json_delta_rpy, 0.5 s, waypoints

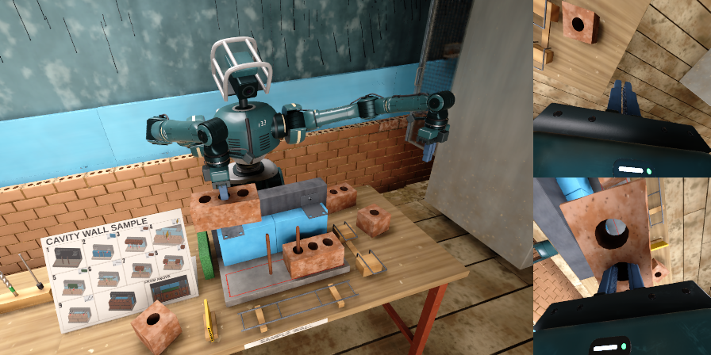R 556 -121 1091, 0 1 -100, 100 -1 0, 18. L 420 621 1044, -1 0 -100, -36 93 0, 5. Base. Camera 1250 -85 1555, -85 11 -51, 17 98 -7

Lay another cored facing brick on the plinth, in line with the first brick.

{"right": {"position": {"x": -1.5, "y": 0.2, "z": 8.3}, "rotation": {"roll": 0.0, "pitch": -0.2, "yaw": 0.0}, "grip": 0.29}, "left": {"position": {"x": -1.2, "y": 0.1, "z": 0.5}, "rotation": {"roll": 0.0, "pitch": -0.1, "yaw": 0.0}, "grip": 0.07}, "base": {"forward": 7.4, "left": -0.2, "turn_left": 3.3}}
